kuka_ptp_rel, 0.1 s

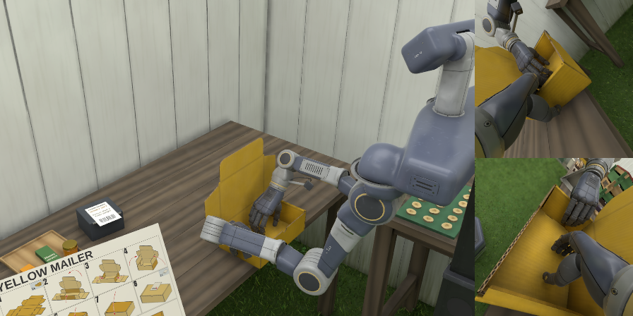R joints -22 37 30 53 20 -86 -91, 528 -38 817, 2 0 -100, 6 100 1, 54, tips 15 13 124, 21 82 125, 4 82 125, -13 82 122, -28 85 109. L joints 7 28 2 61 47 -86 -108, 528 124 826, 25 -17 -95, 5 99 -16, 23, tips 15 -34 123, 21 -73 125, 4 -72 126, -13 -70 122, -28 -68 109. Torso joints 649. Base. Camera -274 1141 1904, 54 -68 -50, -78 -62 0

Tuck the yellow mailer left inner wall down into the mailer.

R: GRIP(60.3)
L: PTP_REL {A1 0.21, A2 -0.11, A3 0.22, A4 -0.23, A5 0.68, A6 0.05, A7 -1.15}
L: GRIP(0.0)
L: SET_thumb({thumb_x 1.0, thumb_y -4.3, thumb_z -3.8})
L: SET_index({index_x -0.2, index_y 3.5, index_z -1.0})
L: SET_middle({middle_x -0.6, middle_y 3.1, middle_z -1.0})
L: SET_ring({ring_x -0.1, ring_y 1.7, ring_z -0.9})
L: SET_little({little_x 0.2, little_y 2.0, little_z 0.2})
